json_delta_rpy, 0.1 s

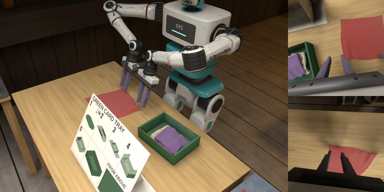R 355 -223 46, 34 -5 -94, 15 99 0, 40. L 402 12 85, 30 -1 -95, -11 -99 -3, 40. Base. Camera 1053 871 920, -50 -64 -59, -79 62 0

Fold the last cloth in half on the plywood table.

{"right": {"position": {"x": 1.0, "y": -2.0, "z": -5.3}}, "left": {"position": {"x": -2.5, "y": -12.8, "z": -7.8}, "rotation": {"roll": -0.3, "pitch": -0.6, "yaw": -0.4}}}
